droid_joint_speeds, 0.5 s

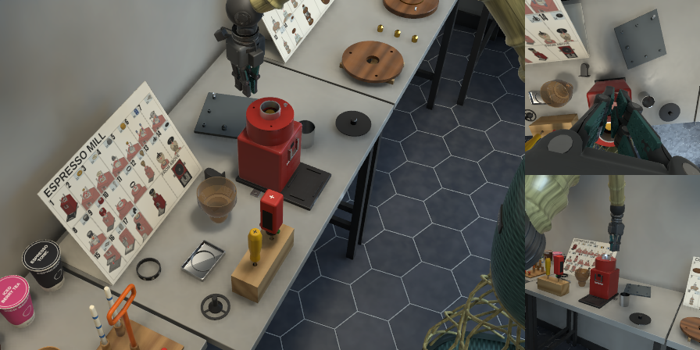R joints 142 13 4 91 -17 -51 44, 812 -306 283, 1 0 -100, -61 -79 0, 8. Torso joints 643. Base. Camera 485 972 1452, 14 -64 -75, -98 -21 0

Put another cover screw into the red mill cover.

[0.00, 0.02, 0.05, 0.08, -0.10, 0.05, -0.14, 1.00, 0.000, 0.000, 0.000, 0.000]
